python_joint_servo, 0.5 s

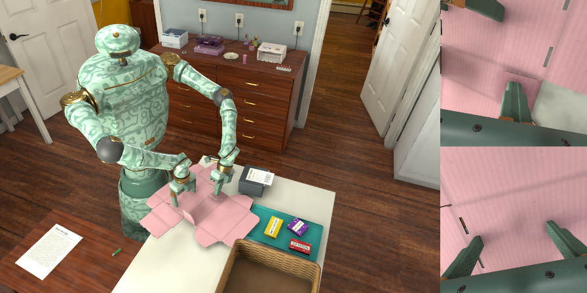R joints 98 12 -126 88 109 -64 91, 464 -66 15, 0 0 -100, -2 100 0, 99. L joints 81 17 -98 63 116 -66 60, 557 44 25, 0 -37 -93, -2 93 -37, 0. Torso joints 326. Base. Camera 1188 -603 1088, -52 55 -66, 73 68 -1
right.servo_j([1.703, 0.215, -2.194, 1.536, 1.900, -1.112, 1.592])
right.gripper.move(0.099)
left.servo_j([1.407, 0.302, -1.708, 1.107, 2.033, -1.148, 1.041])
left.gripper.move(0.000)
torso.move(0.326)
base.move(0.000, 0.000, 0.000)

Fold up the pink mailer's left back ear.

right.servo_j([1.679, 0.205, -2.200, 1.511, 1.889, -1.104, 1.581])
right.gripper.move(0.100)
left.servo_j([1.457, 0.466, -1.690, 1.256, 2.057, -1.207, 1.051])
base.move(0.000, 0.000, -0.001)
